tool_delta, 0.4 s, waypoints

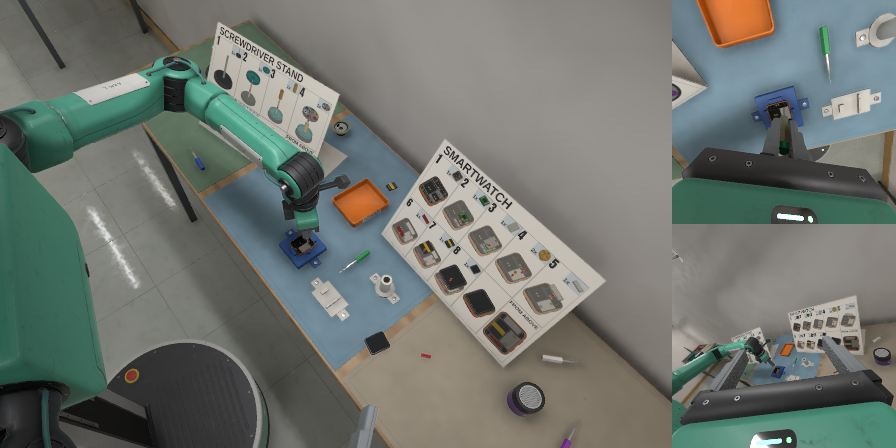R 89 537 57, 26 21 94, 87 37 -32, 110. L -64 922 548, 0 100 0, 20 0 -98, 11. Base. Camera 1021, 0 85 52, 100 -1 0

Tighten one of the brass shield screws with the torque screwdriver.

R500500500500500500500 L501501500500500388495 B500500500
